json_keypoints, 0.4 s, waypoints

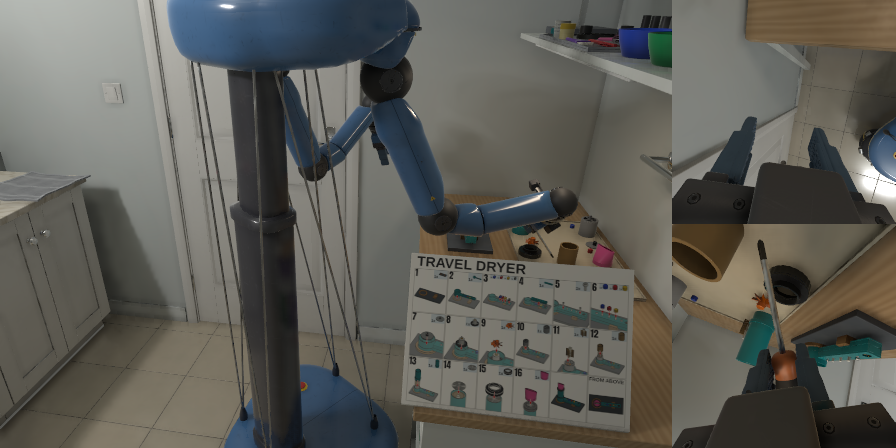R 581 -375 946, 57 51 -64, -82 38 -43, 26. L 584 224 1024, 39 2 -92, -77 -54 -34, 58. Base. Camera -721 -939 1547, 61 67 -42, 74 -67 0
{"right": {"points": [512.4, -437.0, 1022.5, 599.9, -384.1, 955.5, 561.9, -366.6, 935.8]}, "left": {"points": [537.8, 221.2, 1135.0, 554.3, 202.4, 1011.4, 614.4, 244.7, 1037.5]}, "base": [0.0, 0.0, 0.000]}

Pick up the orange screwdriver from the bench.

{"right": {"points": [505.0, -354.2, 1026.8, 575.5, -268.4, 980.1, 558.7, -262.5, 970.0]}, "left": {"points": [538.9, 113.2, 1157.2, 557.5, 90.5, 1034.5, 625.2, 114.1, 1065.2]}, "base": [0.1, 0.0, 0.000]}
